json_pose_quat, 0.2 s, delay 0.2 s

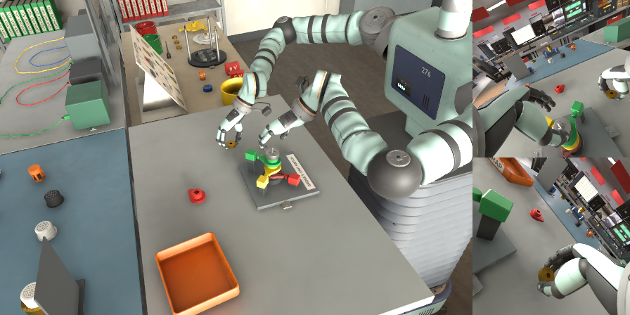R 555 -206 41, 0 0 -100, 99 17 0, 24, tips 13 22 104, 20 58 105, 5 59 106. L 473 -40 150, 9 -35 -93, -97 -25 0, 47, tips 13 -9 104, 20 -70 105, 5 -69 105. Base. Camera 736 682 754, -16 -74 -65, -96 27 -7
{"right": {"position": [0.555, -0.206, 0.041], "rotation": [0.001, 0.644, 0.765, 0.002], "gripper": 0.024, "thumb": [0.013, 0.022, 0.104], "index": [0.020, 0.058, 0.105], "middle": [0.005, 0.059, 0.106]}, "left": {"position": [0.473, -0.040, 0.150], "rotation": [0.112, 0.779, -0.600, 0.144], "gripper": 0.047, "thumb": [0.013, -0.009, 0.104], "index": [0.020, -0.070, 0.105], "middle": [0.005, -0.069, 0.105]}, "base": [0.000, 0.000, 0.000]}

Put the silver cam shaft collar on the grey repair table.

{"right": {"position": [0.555, -0.204, 0.017], "rotation": [-0.004, 0.644, 0.765, 0.001], "gripper": 0.009, "thumb": [0.013, 0.027, 0.103], "index": [0.020, 0.055, 0.104], "middle": [0.005, 0.055, 0.105]}, "left": {"position": [0.475, -0.040, 0.114], "rotation": [0.111, 0.781, -0.597, 0.144], "gripper": 0.033, "thumb": [0.013, -0.015, 0.104], "index": [0.020, -0.061, 0.105], "middle": [0.005, -0.062, 0.105]}}
